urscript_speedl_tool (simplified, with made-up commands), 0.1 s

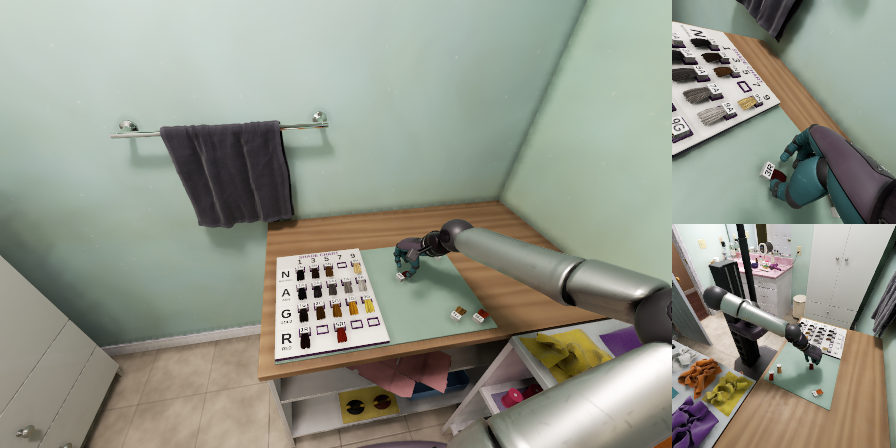R 207 588 548, 0 100 0, -49 0 87, 16, tips 15 25 125, 15 69 125, 7 44 74, -10 40 66, -22 39 59. Base. Camera 639, 0 61 80, 100 0 0

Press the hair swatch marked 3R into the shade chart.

speedl(in_tool([0.032, 0.006, 0.052, 0.00, 0.00, 0.00]), a=5)
rq_move(212)
set_thumb([0.000, 0.000, 0.000])
set_index([0.000, 0.000, 0.000])
set_middle([0.000, 0.000, 0.000])
set_ring([0.000, 0.000, 0.000])
set_little([0.000, 0.000, 0.000])
set_base([0.000, 0.000, 0.00])
